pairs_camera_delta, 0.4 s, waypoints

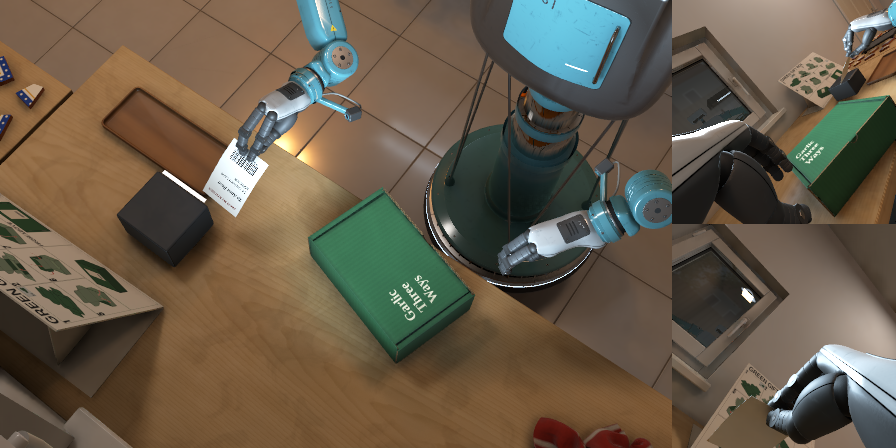R -142 -119 1392, -56 80 19, -39 -5 -92, 0, tips 15 39 124, 21 49 125, 5 52 124. L 291 56 1322, -36 46 81, 86 -16 48, 40, tips 16 -19 124, 21 -74 125, 4 -74 125. Base. Camera 1382, -2 -42 -91

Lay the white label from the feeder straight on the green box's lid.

R: position x=+139 y=+70 z=-43 rotation rx=-2.2 ry=+6.8 rz=+7.2 thumb thumb_x=+1 thumb_y=+9 thumb_z=-3 index index_x=-1 index_y=-2 index_z=-2 middle middle_x=+0 middle_y=-2 middle_z=-1 | L: position x=-153 y=+48 z=-16 rotation rx=+13.2 ry=-11.1 rz=+10.9 grip=+1 thumb thumb_x=+0 thumb_y=+0 thumb_z=+0 index index_x=+0 index_y=+0 index_z=+0 middle middle_x=+1 middle_y=+0 middle_z=+0 | base forward=+0 left=+0 turn_left=+0.0
